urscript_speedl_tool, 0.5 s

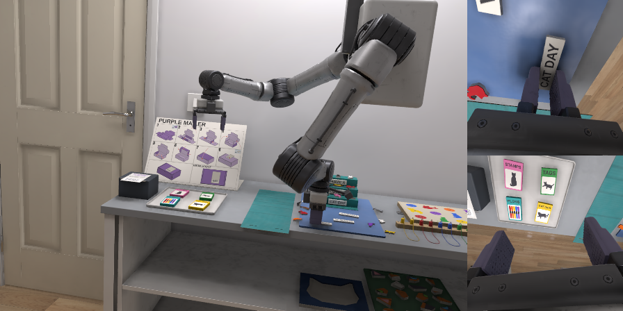R -80 205 1584, 0 100 0, 99 0 17, 94. L 312 466 1359, 1 100 1, -18 1 -98, 18. Base. Camera 1250, 1 19 98, 100 -7 0

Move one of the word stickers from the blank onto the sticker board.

speedl(in_tool([0.000, 0.000, 0.000, 0.00, 0.00, 0.00]), a=5) # right
rq_move(0) # right
speedl(in_tool([-0.002, 0.001, 0.003, 0.00, 0.00, 0.00]), a=5) # left
rq_move(165) # left
set_base([0.000, 0.000, 0.000])
